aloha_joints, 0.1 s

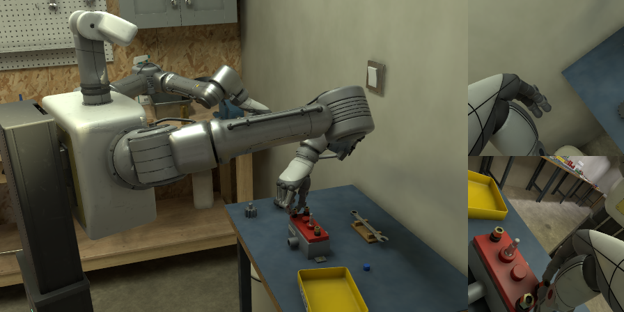R joints 92 46 -109 85 -50 92 34, 498 -170 76, -7 -1 -100, -98 -17 7, 1, tips 18 38 122, 19 63 123, 7 47 77, -11 44 69. L joints 73 61 -67 130 55 -74 70, 605 127 182, 0 0 -100, -95 31 0, 67, tips 12 -9 134, 26 -92 136, 6 -93 136, -11 -44 71. Torso joints 705. Base. Camera -232 -1016 692, 50 78 -37, 83 -55 -4
[1.268, 1.073, -1.169, 2.261, 0.957, -1.295, 1.217, 0.64, 0.012, -0.009, 0.134, 0.026, -0.092, 0.136, 0.006, -0.093, 0.136, -0.011, -0.044, 0.071, 1.611, 0.805, -1.899, 1.486, -0.874, 1.602, 0.592, 0.01, 0.018, 0.038, 0.122, 0.019, 0.063, 0.123, 0.007, 0.047, 0.077, -0.011, 0.044, 0.069, 0.705, 0.000, 0.000, 0.000]

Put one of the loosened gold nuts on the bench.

[1.268, 1.074, -1.169, 2.262, 0.956, -1.295, 1.218, 0.64, 0.012, -0.009, 0.134, 0.026, -0.092, 0.136, 0.006, -0.093, 0.136, -0.011, -0.044, 0.071, 1.646, 0.753, -1.898, 1.513, -1.002, 1.677, 0.410, 0.00, 0.019, 0.048, 0.119, 0.021, 0.055, 0.120, 0.007, 0.047, 0.074, -0.011, 0.044, 0.066, 0.706, 0.000, 0.000, 0.000]
